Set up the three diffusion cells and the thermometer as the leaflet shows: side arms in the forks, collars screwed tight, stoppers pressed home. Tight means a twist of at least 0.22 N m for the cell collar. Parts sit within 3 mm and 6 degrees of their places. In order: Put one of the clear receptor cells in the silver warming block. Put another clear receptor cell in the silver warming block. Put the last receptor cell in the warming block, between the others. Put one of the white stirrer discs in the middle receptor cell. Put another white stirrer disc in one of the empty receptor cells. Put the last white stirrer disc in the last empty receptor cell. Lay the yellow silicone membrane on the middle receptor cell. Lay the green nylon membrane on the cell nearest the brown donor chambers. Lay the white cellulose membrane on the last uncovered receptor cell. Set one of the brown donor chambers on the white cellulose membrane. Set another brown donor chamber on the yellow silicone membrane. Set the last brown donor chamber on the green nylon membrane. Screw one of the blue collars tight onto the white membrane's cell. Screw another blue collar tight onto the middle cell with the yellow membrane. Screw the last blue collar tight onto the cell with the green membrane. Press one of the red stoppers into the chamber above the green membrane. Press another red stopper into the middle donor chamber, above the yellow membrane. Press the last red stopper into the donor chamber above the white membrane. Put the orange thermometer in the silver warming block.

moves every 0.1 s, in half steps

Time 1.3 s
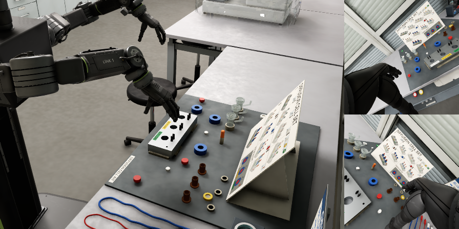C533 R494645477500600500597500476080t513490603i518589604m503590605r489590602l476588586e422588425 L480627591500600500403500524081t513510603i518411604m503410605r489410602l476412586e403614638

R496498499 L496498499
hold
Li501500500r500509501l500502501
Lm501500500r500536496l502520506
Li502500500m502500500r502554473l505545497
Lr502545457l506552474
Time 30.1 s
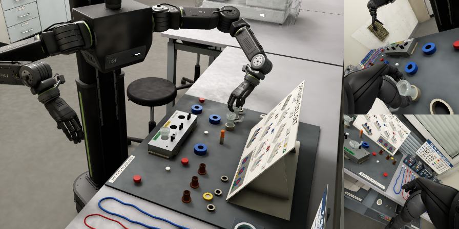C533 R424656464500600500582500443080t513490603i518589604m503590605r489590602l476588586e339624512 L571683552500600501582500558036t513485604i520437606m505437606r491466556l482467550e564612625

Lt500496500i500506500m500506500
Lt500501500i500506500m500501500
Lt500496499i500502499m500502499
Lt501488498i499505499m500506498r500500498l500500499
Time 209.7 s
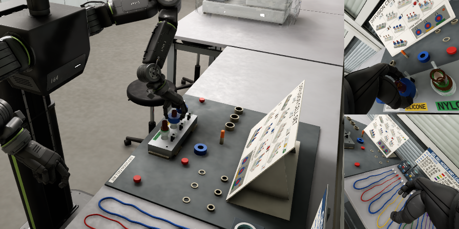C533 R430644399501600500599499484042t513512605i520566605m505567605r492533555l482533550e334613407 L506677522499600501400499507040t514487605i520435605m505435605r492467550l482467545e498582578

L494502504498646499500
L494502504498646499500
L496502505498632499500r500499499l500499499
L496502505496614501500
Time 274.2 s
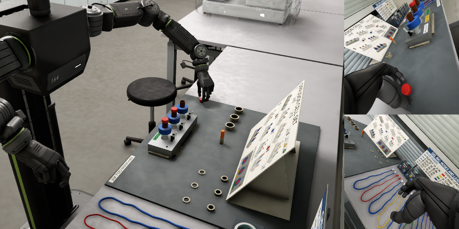C533 R431644400500600500599500484042t513512605i520566605m505567605r492533555l482533550e334613406 L539693588500600500465500594036t513486605i520437605m505437605r492466555l482467550e474606620

Lt500499500i500501500m500501500
Lt500493499i500504500m500503500
Lt500501501i500499501m500500501
Lt500501500i500499500
Ll500500501
Lt500497500i500504500m500503500
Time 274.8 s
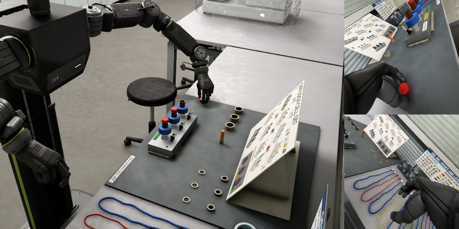C533 R431644400500600500599500484042t513512605i520566605m505567605r492533555l482533550e334613406 L539694588500600500465500594032t513483604i520438605m505438605r492466555l482467550e474607620

Lt500495500i500505500m500505500
Lm500505500
Lt500495500i500505500m500505500
Lt500496500i500505500m500505500
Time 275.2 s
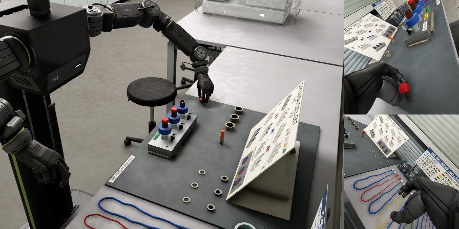C533 R431644400500600500599500484042t513512605i520566605m505567605r492533555l482533550e334613406 L539694587500600500465500594023t513478604i520443605m505443605r492466555l482467550e474607620

Lt500501500i500505500m500503500
Lt500495499i500503499m500503499
Lt501483495i499507498m499507497r500500498l500500498
Lt503472490i498510496m499511495l501500498
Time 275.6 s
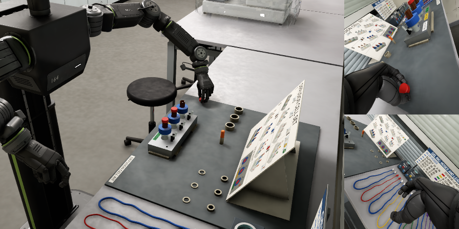C533 R431644400500600500599500484042t513512605i520566605m505567605r492533555l482533550e334613406 L539694587500600500465500594020t512478605i520446605m505446605r492466555l482467550e474607620

Lt502478493i498508497m500509496r500500497
L497496497i498510497m500511496l501499498
L491482488r500500498l501500498
L484462473r500500498
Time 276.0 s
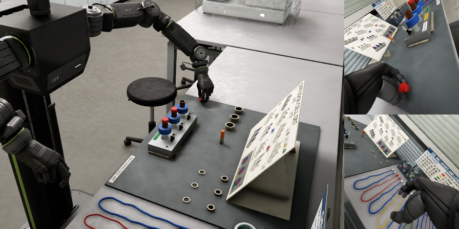C533 R431644400500600500599500484042t513512605i520566605m505567605r492533555l482533550e334613406 L538694587500600500465500594018t513476604i520446605m505446606r492466552l483467547e474607620

L473442452r500500498l500500498
L461428431
L452420415t503477491i499512496m500512494r500500498l500500498
L448418407t503474490i498513496m500513494r500500498l500500498
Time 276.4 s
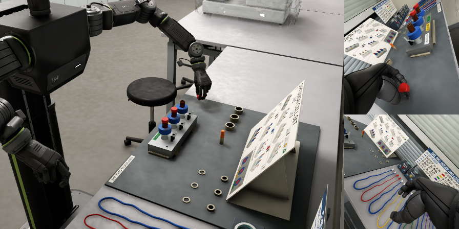C533 R431644400500600500599500484042t513512605i520566605m505567605r492533555l482533550e334613406 L534685579500600501465499593018t513476604i520446605m505446606r492466550l482467545e469603624

L446420402t503471488i498514495m499515493
L444422401r500499498l500499499
L443424399
L443426399t503472488l500499499
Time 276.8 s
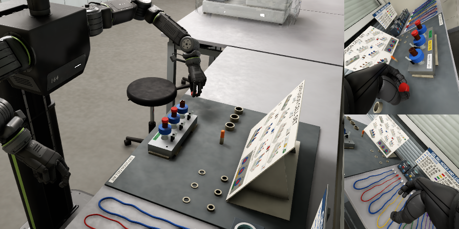C533 R431644400500600500599500484042t513512605i520566605m505567605r492533555l482533550e334613406 L526673564500600501465499594017t513475604i520447605m504446605r492466548l482466544e465601627

L442432396
L442440396
L446462406i498514494r499499499l500499500
L454482422498502499500
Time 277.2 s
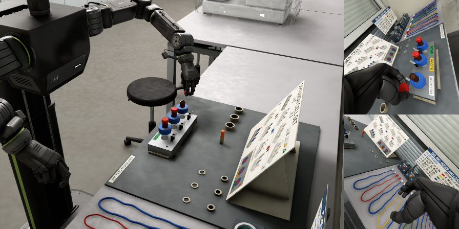C533 R431644400500600500599500484042t513512605i520566605m505567605r492533555l482533550e334613406 L517664548500600501465499594017t513475604i520447605m504446605r492465547l482466543e466600626

L468500448
L482508472
L491508490
hold
